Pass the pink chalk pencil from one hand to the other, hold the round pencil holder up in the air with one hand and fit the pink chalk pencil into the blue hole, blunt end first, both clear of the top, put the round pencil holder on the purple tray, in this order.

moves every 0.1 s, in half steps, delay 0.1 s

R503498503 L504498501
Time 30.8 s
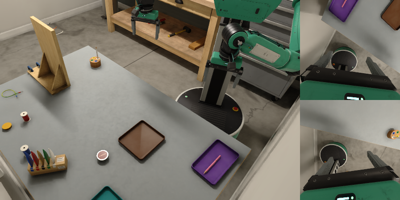C545 R500643504500600499406500534110e472586593 L577654428500600500406500534110e662635441

B500497500
B501490500
L500498502 B503480500
B505469500
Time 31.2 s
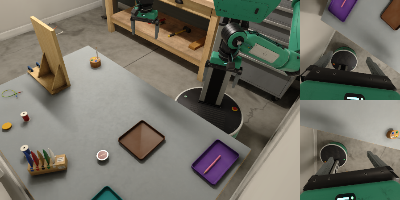C545 R497643505500600500406500534110e468586594 L574653428500600501406500534110e658635442

B506460499
B507452499
L499498504 B508446499
B508441500
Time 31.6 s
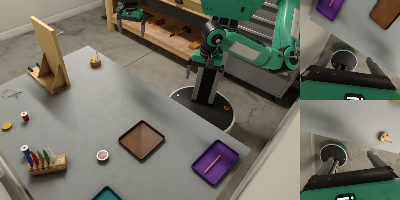C545 R476643509500600500406500534110e449586599 L553654433500600501406500534110e638635446

R501498502 B509437499
B509435499
B509436499
B509437499
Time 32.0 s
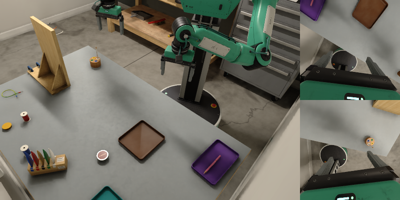C545 R449643515500600500406501534110e422586605 L526654439500600501406500535110e611635451

B509441499
B508446499
B507453499
B505460500
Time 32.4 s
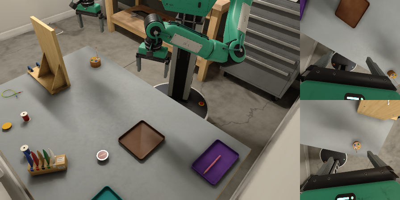C545 R426643520500600499406501535110e399587610 L502654443500600500406500535110e588635456

B504469500
B503479500
B502490499
hold
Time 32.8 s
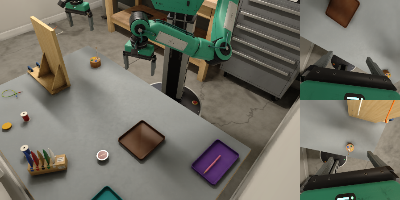C545 R416643523501600499406501535110e390587611 L493654446500600500406500535110e579635458

hold
hold
hold
hold
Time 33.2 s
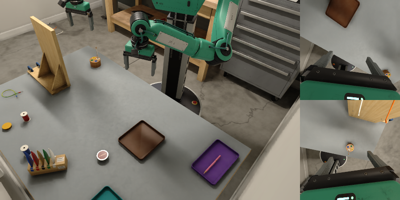C545 R417643522500600500406500535110e390586612 L493654445500600501406500535110e578635458

hold
hold
hold
hold
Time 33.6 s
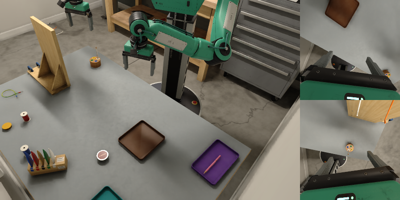C545 R417643522500600500406500535110e390586612 L493654445500600501406500535110e578635458

hold
L513504491500502500460e515488489
L526510478500504500460e537476476
L550518457500508500460e563460462
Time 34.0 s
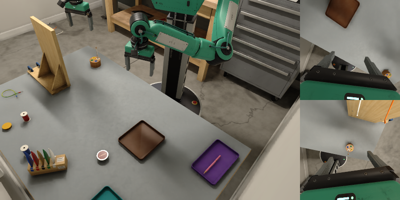C545 R416643522500600499406501535110e390586612 L495655443500600500407500536076e582632456

L566528442500510500460e583448456
L577532430500510502473e590444460
L579534429500512502500e584462475
L580536427500512500500
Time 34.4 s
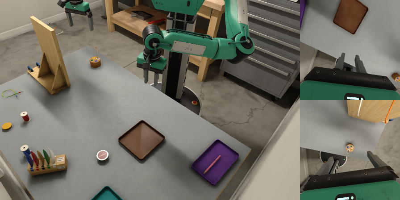C545 R417643522500600499406500535110e390586612 L510662429500600500410500544032e601623448

L579538429500512500500
L580536427500512500500
L580536427500512500500
L580536427500512500500
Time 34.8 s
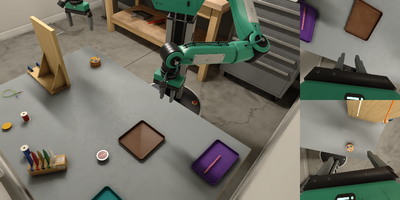C545 R417643522500600499406500535110e390586612 L524669415500600501414500551032e610623448

L582536427498512500500
L581536429498512500500
L579536429500512500500
L580538427500512500500
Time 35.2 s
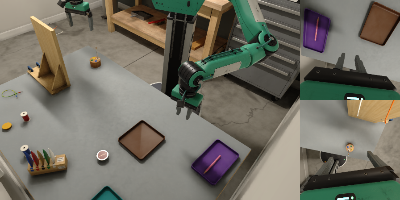C545 R417643522500600499406500535110e390586612 L543679398500600501419500559032e621622450

L580538427498512500500
L579536429498512500500
L579536429500512502500
L577536430500512502500
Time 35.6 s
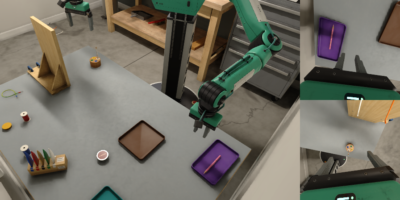C545 R417643522500600499406500535110e390586612 L560687382500600501425499566032e623622450

L572538433498512500500
L556538448498510500500
L542538465498506500500
L523530483
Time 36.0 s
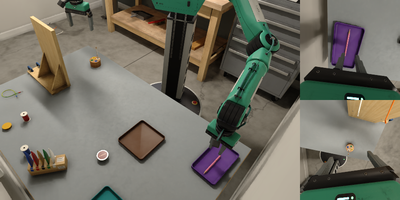C545 R417643522500600500406500535110e390586612 L572696370500600501430499571032e619622449

L507520496
L502508500
hold
hold
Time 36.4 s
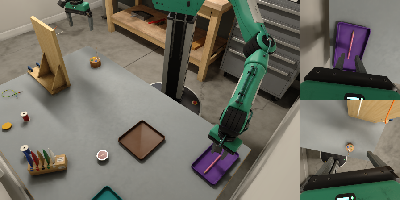C545 R417643522500600500406500535110e390586612 L573698369500600500430500572032e617623449

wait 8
L501508502500502500500
L500520500
L499534498
L499540498500502500500
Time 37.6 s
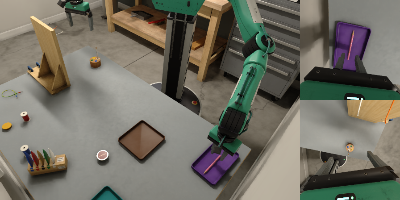C545 R417643522500600500406500535110e390586612 L573702369500600500431500572032e614624449

L500538498
L500528500
L500518502
L501510502
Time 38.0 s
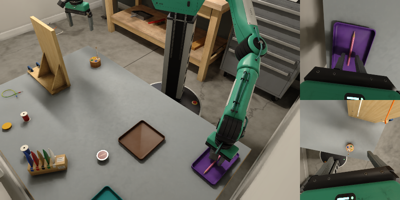C545 R417643522500600500406500535110e390586612 L572709368500600500431500573032e609626450

L502504500
hold
L501498502
hold
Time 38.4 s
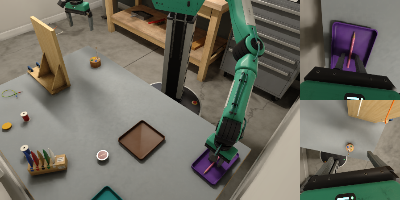C545 R417643522500600500406500535110e390586612 L572710368500600500431500573032e607626450

L503498503500500500467
hold
hold
hold
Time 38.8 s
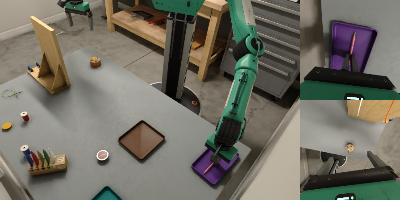C545 R417643522500600500406500535110e390586612 L573711368500600500431500573005e607626450

L501494502
L501486502
L501474504
R503498503 L493460511498500501500
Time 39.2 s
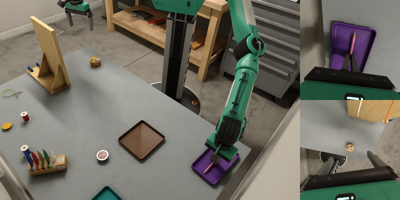C545 R417643522500600500406500535110e390586612 L572708368500600500431500573005e609626450

R504500499500498500500 L485450519497502505500e548488499
R511502488500494498500 L465456535493504511500
R518504478499490494500 L446466553490504516500
R527508464500486492500 L430478565489506520500
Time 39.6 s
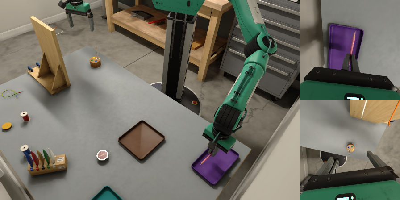C545 R419644519503600499405503531110e390597609 L565699375494600495433500574005e623626452

R536510453500482490460 L423482572487506521500
R543512443499478487460e508586418 L418484575487506521500
R546512437499476487460e502548416 L418484575486506523500
R546512437499476487460e504536417 L420484573486508523500
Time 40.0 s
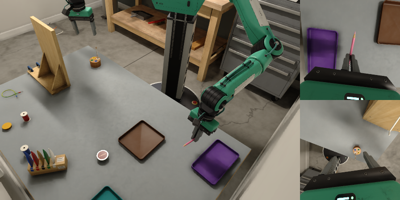C545 R427646507511599501402511516066e391614593 L548696390478596485436498577005e632631457

R546512437499476487466e505528419 L420484575486508523500
R546512439499476487500e509526420 L420482575487506521500
R544512439499476487500e511520422 L420482575487506521500
R544514439499476485500e513516423 L420482575485508521500
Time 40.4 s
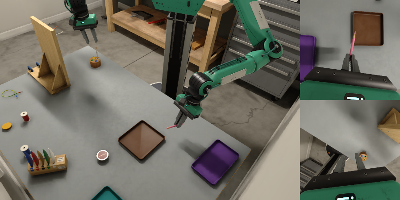C545 R436649494520598504402520497032e393620576 L530692406462590477441496580005e634636461

R544512437499476485500e517520422 L420482575484508523500
R546512437499476487500 L419482577486506523500
R546512439497476487500e524518426 L419480577487506521500e479534519
R546512439497478487500e520504429 L422480576485506521500e472536520
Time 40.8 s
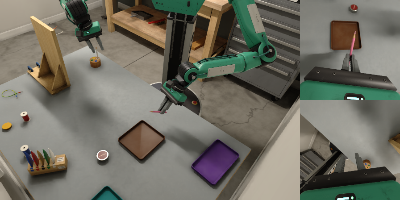C545 R446652480529595508407530480032e397624560 L513688422448580470445496584005e631644466

R544510439499478487500e526506426 L422480576485508521500
R544510439499476487500e535516424 L421482577485508521500
R544512439499476487500e539516425 L420480575484506523500
R543512441499476487500 L421480577486506523500
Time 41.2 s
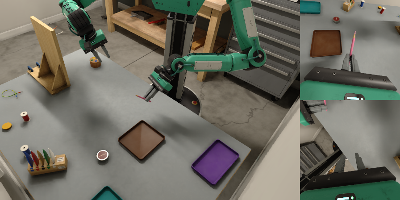C545 R455655466536592514415539464032e404626545 L495685438434567464450498587005e624653472

R543510441499478487500 L422478576487506521500
R540510448499480487500e536496437 L426480575485506521500
R533508457498482491500e523482450 L434482568485506519500
R522504470497488495500e517486463 L450486552490504514500
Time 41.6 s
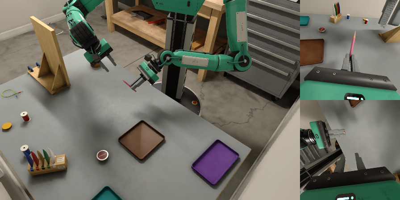C545 R463657455541589520426546451032e411625532 L479680453424552461454500589005e614663482

R517502481499492496500e514496475 L469492534494502509500
R508500492 L486494517497502505500
hold
hold
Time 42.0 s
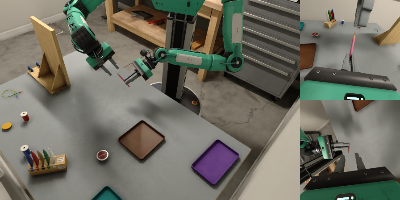C545 R465658452542588522428547449032e412625529 L475679457421547461455500590005e610666485

hold
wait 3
R503496503
hold
hold
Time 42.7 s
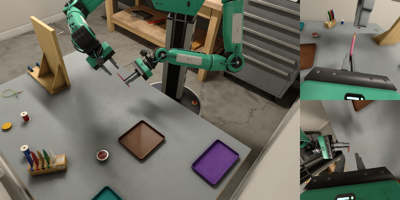C545 R465657452542588521428547449032e412625529 L475679457421547461455500590005e611666485

hold
R508502502
R514506501
R520516503
R523526506
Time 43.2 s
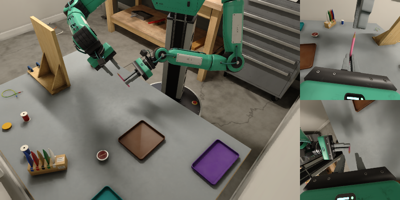C545 R467659452542588521428547449032e413625528 L475679457421547461455500590005e611666485

R524534510
R520534511
R515526508
R511516507
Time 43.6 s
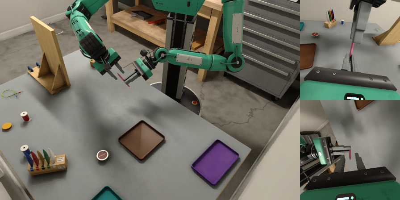C545 R471666454542588521428547449032e415629530 L475679457421547461455500590005e611666485

hold
R503500503
R502498500
R502498500500500502467
hold
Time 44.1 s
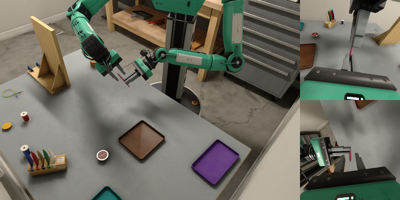C545 R472668454542588521428547449032e415630530 L475679457421547461455500590005e611666485

hold
hold
hold
hold
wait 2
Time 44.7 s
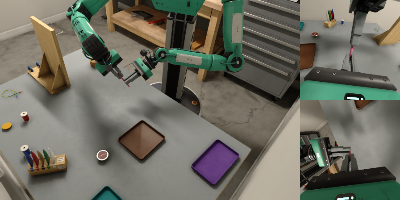C545 R472667454541589521428546448005e415630530 L475679457421548461455500590005e611666485

L502498500500500502522
hold
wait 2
L501498502
hold
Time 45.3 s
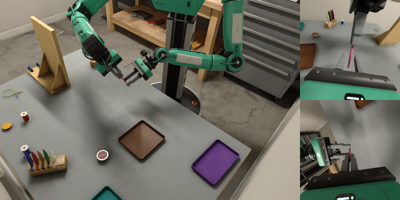C545 R472667454542588521428546449005e415630530 L475679457421547461455500590027e611666485

hold
Le499490489
Le500480473
Le501474463
L503496503500500500540
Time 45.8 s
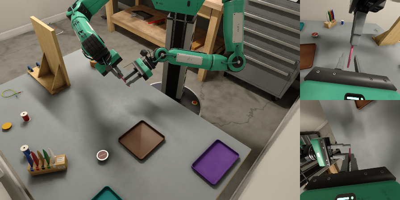C545 R472668454542588521428546449005e415630530 L475679457421547461455500589027e611663481

L513490507500500500540
L522486520500502500540
L523484539500504498540
L512486561500508498528
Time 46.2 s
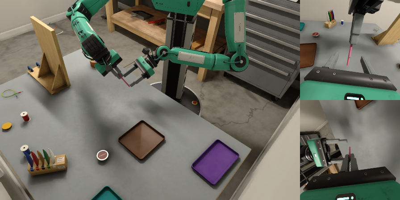C545 R472667454542588521428546449005e415630530 L478677461421548462457500590091e614662481

L490496582500512498500
L472504598501516496500
L461510608501520496500
L457510609501520496500e452510513
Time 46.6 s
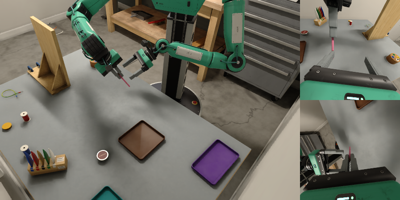C545 R472667454542588521428546449005e415630530 L474678481418550471467500594099e610666485

L457512609501520496500e447510514
L459510609501520496500e446510518
L459512609501520496500e443512521
L459512609501520496500e441510521
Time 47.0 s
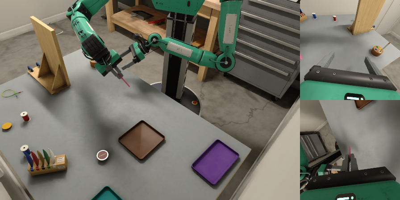C545 R472667454542588521428546449005e415630530 L464680504416552483481501598099e598669489

L459512609501520496500e441508523
L459512607501520496500
L459512599501518496500
L457514584501516496500
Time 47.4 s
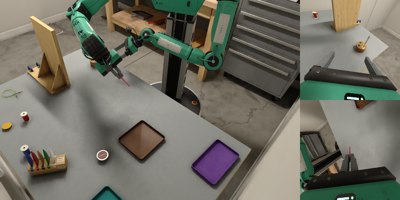C545 R471667454542588521428546449005e415630530 L455683526416555495495501600099e586671495

L451516556501510496500
L447520530500506498500
L445522513e450490510
L448522504e452488509
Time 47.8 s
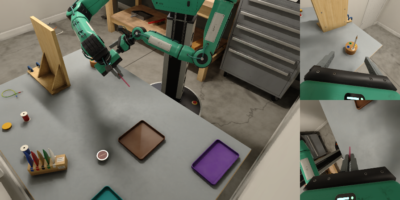C545 R471668454542588521428546449005e415630530 L443688534417556500500500600099e574670500

L448520502e454488509
L452518501e458488510
L467512502e467486500
L481506502e477486492
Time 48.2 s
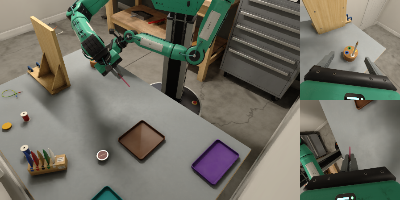C545 R471667454542588521428546449005e415630530 L433692534417556500500500600099e565667502

L494502501e487492493
hold
hold
hold
hold
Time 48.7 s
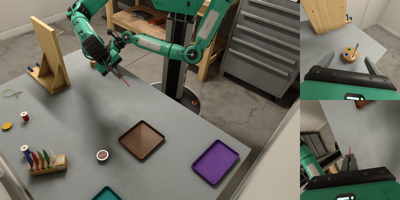C545 R472667454542588521428546449005e415630530 L431693534417556500500500600099e564666501

hold
L502498499
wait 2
L500500502500506500500
L496504501501514502500
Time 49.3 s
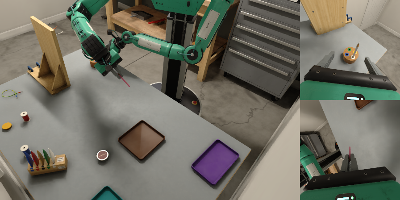C545 R472667454542588521428546449005e415630530 L431693534417556500501500600099e564666500

L492508500501524502500
L487512501501532502500
L483518502501530502500
L481522503501524502500
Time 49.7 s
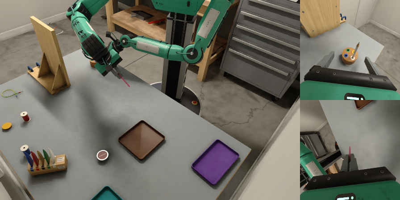C545 R472668454542588521428546449005e415630530 L429695534418555516519500598099e560658490

L476528506500514502500
L473532508
L481528510
L488518505
